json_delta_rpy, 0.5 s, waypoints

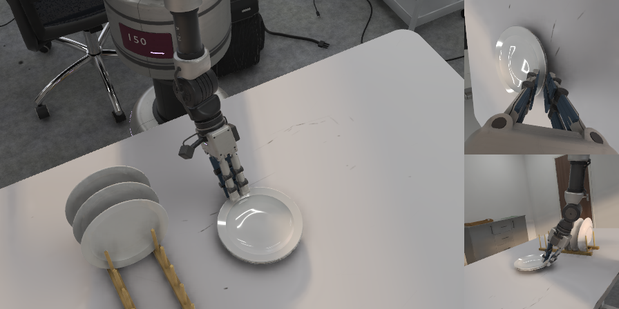R 489 347 46, 35 43 -83, -52 -65 -55, 18. Camera 1203 591 1227, -55 -19 -81, -31 95 -2

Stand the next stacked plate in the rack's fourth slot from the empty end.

{"arm": {"position": {"x": 3.3, "y": 3.8, "z": -3.0}, "rotation": {"roll": 0.4, "pitch": -0.3, "yaw": 0.0}, "grip": 0.00}}
